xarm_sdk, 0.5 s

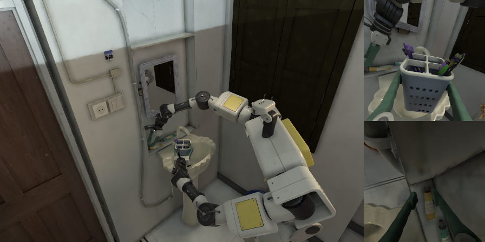R 807 -504 982, 43 -2 -90, 55 -78 28, 40. L 539 -346 1045, -5 -99 -11, -100 4 4, 105. Camera 442 849 2024, 7 -85 -53, -100 -5 -5
right.set_servo_cartesian([807.5, -503.7, 982.5, 162.9, -19.3, 41.0])
right.set_gripper_position(274)
left.set_servo_cartesian([539.1, -346.0, 1045.4, 159.3, -83.5, -72.0])
left.set_gripper_position(721)

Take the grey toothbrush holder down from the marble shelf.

right.set_servo_cartesian([817.6, -505.3, 961.7, 162.2, -19.4, 40.8])
left.set_servo_cartesian([540.8, -346.5, 1040.8, 159.8, -83.5, -72.2])
left.set_gripper_position(655)
